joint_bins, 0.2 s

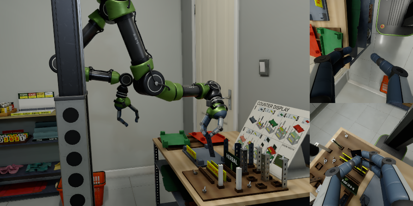R joints -21 13 73 -51 -105 -127, 441 -193 174, -51 -38 -77, -61 80 1, 0, tips 0 -8 144, 12 7 146, -12 7 146. L joints -2 -52 132 0 -99 -2, 157 215 170, 37 -4 -93, -93 6 -37, 42, tips 0 30 146, 12 -29 147, -12 -29 147. Torso joints 818. Base. Camera 15 -1232 474, 19 97 -14, 98 -19 -3

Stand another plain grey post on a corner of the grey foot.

93 122 125 109 146 103 1 128 128 128 128 128 128 128 128 128 128 128 128 128 128 128 85 128 128 128 128 128 128 128 128 128 128 128 128 128
